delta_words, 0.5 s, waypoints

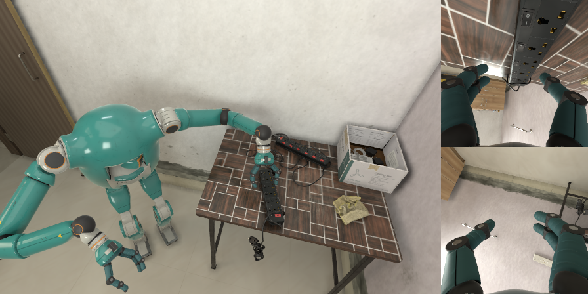R -293 866 291, 70 53 -49, 32 38 87, 66, tips 0 -42 146, 12 41 147, -12 41 147. L 209 884 701, 7 83 -55, 99 -1 11, 87, tips 0 53 146, 12 -51 147, -12 -51 146. Camera 972, 0 68 73, 100 0 0

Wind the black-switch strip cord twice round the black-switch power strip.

R right 0 open 1t500500500i500500500m500501500 L right 10 down 4 away 2 cw 4 close 1t500500500i500501500m500500500
